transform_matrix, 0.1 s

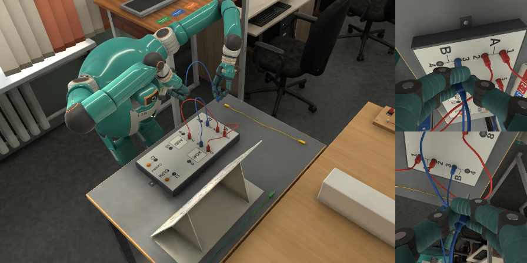R 364 7 265, 4 46 -89, -96 -23 -17, 0, tips 0 -9 145, 12 -2 143, -12 11 147. L 403 195 157, 5 -46 -89, 96 -22 16, 0, tips 0 10 145, 12 1 143, -12 -11 147. Base. Camera 1109 -721 1109, -48 51 -71, 76 64 -5
right matrix: 0.280 -0.959 0.041 0.364 -0.856 -0.230 0.462 0.007 -0.433 -0.165 -0.886 0.265; gripper: 0.000; thumb: 0.000 -0.009 0.145; index: 0.012 -0.002 0.143; middle: -0.012 0.011 0.147
left matrix: 0.266 0.963 0.047 0.403 0.861 -0.215 -0.461 0.195 -0.434 0.163 -0.886 0.157; gripper: 0.000; thumb: 0.000 0.010 0.145; index: 0.012 0.001 0.143; middle: -0.012 -0.011 0.147
base: 0.000 0.000 0.000

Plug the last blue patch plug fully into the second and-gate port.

right matrix: 0.280 -0.959 0.040 0.365 -0.858 -0.231 0.459 0.010 -0.431 -0.163 -0.887 0.265; thumb: 0.000 -0.001 0.142; index: 0.012 -0.003 0.143; middle: -0.012 -0.007 0.138
left matrix: 0.265 0.963 0.047 0.404 0.860 -0.214 -0.463 0.197 -0.436 0.164 -0.885 0.157; thumb: 0.000 0.001 0.141; index: 0.012 0.001 0.142; middle: -0.012 0.005 0.139
base: -0.018 -0.017 -0.052
